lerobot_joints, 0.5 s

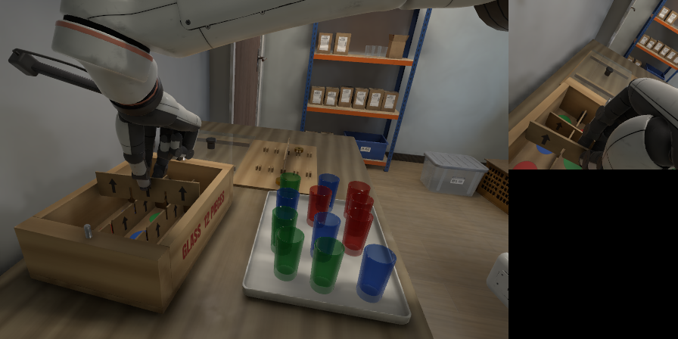R joints 4 50 57 -71 90 85, 792 -209 124, 14 -11 -98, -18 -98 9, 0, tips 21 57 176, 34 76 178, 9 76 178, -14 60 80, -31 59 72. Torso joints 475. Base. Camera 626 284 376, -5 -91 -42, -100 3 6
{"j1.pos": 3.8, "j2.pos": 49.6, "j3.pos": 56.8, "j4.pos": -71.0, "j5.pos": 89.9, "j6.pos": 85.1, "grip.pos": 0, "thumb_x.pos": 21.3, "thumb_y.pos": 56.8, "thumb_z.pos": 176.4, "index_x.pos": 33.9, "index_y.pos": 75.8, "index_z.pos": 177.9, "middle_x.pos": 8.7, "middle_y.pos": 76.3, "middle_z.pos": 177.6, "ring_x.pos": -14.1, "ring_y.pos": 60.2, "ring_z.pos": 79.9, "little_x.pos": -31.0, "little_y.pos": 59.2, "little_z.pos": 72.2, "t1.pos": 475.2, "forward.pos": 0.0, "left.pos": 0.0, "turn_left.pos": 0.0}

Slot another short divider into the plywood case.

{"j1.pos": 3.4, "j2.pos": 54.2, "j3.pos": 50.0, "j4.pos": -73.1, "j5.pos": 97.6, "j6.pos": 84.9, "grip.pos": 0, "thumb_x.pos": 23.3, "thumb_y.pos": 71.8, "thumb_z.pos": 170.9, "index_x.pos": 32.3, "index_y.pos": 69.2, "index_z.pos": 175.4, "middle_x.pos": 8.9, "middle_y.pos": 70.4, "middle_z.pos": 174.7, "ring_x.pos": -14.3, "ring_y.pos": 60.5, "ring_z.pos": 79.9, "little_x.pos": -30.3, "little_y.pos": 58.9, "little_z.pos": 72.9, "t1.pos": 475.2, "forward.pos": -0.1, "left.pos": -0.1, "turn_left.pos": 0.0}
